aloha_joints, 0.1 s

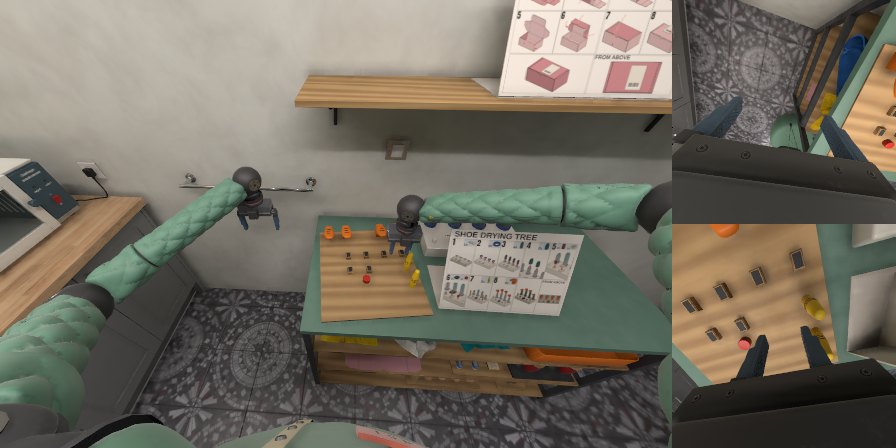R joints 85 44 -112 106 -102 67 -115, 713 -196 955, 0 -1 -100, 1 -100 1, 46. L joints 39 45 -41 102 58 -103 41, 760 330 1006, 0 0 -100, 6 -100 0, 110. Torso joints 875. Base. Camera 147 6 1637, 71 4 -70, 6 -100 0
[0.676, 0.783, -0.714, 1.778, 1.007, -1.790, 0.722, 1.00, 1.481, 0.770, -1.954, 1.857, -1.782, 1.166, -2.004, 0.42, 0.875, 0.000, 0.000, 0.000]

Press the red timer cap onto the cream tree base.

[0.675, 0.783, -0.715, 1.778, 1.007, -1.789, 0.722, 1.00, 1.440, 0.711, -1.956, 1.871, -1.830, 1.157, -1.915, 0.42, 0.875, 0.000, 0.000, 0.000]
